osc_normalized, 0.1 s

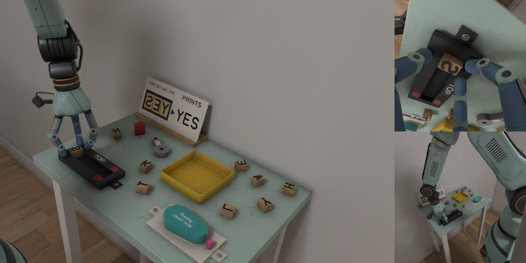R 359 145 35, -3 -18 -98, 99 -14 -1, 39, tips 0 -49 147, 14 8 147, -15 9 147. Base. Camera -147 -479 550, 75 42 -52, 53 -85 7

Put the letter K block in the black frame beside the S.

[0.006, -0.026, 0.057, 0.000, 0.000, 0.000, 0.45, 0.000, 0.000, 0.000, 0.000, 0.000, 0.000, 0.000, 0.000, 0.000, 0.000, 0.000, 0.000]
